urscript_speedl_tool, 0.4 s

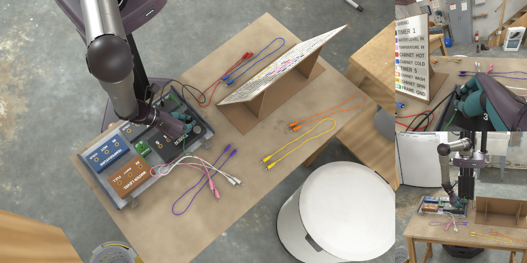R -79 1094 494, 53 72 45, 65 0 -76, 0, tips 17 36 124, 16 56 126, 7 45 63, -10 43 56, -22 42 51. Base. Camera 1149, -5 92 38, 100 5 0

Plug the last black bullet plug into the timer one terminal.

speedl(in_tool([-0.002, 0.002, -0.001, 0.00, 0.00, 0.00]), a=5)
rq_move(253)
set_thumb([0.000, 0.000, 0.000])
set_index([0.000, 0.000, 0.000])
set_middle([0.000, 0.000, 0.000])
set_ring([0.000, 0.000, 0.000])
set_little([0.000, 0.000, 0.000])
set_base([0.000, 0.000, 0.000])
